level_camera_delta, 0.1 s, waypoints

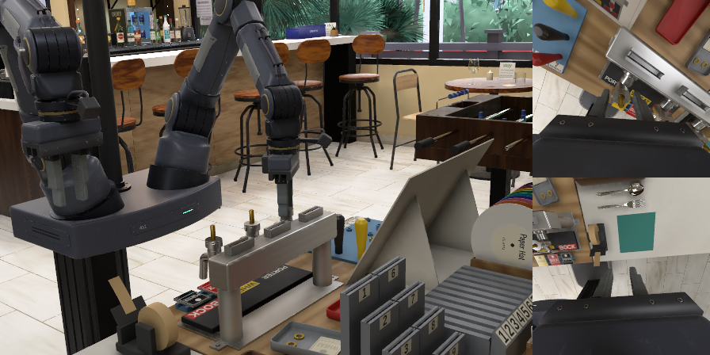R -319 268 965, 0 100 0, -64 0 -77, 30. L 24 409 1306, 0 100 0, -21 0 -98, 42. Base. Camera 579, -1 25 97, 100 4 0

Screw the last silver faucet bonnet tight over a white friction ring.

R500500500500500500500 L499500500500481500460 B500500500
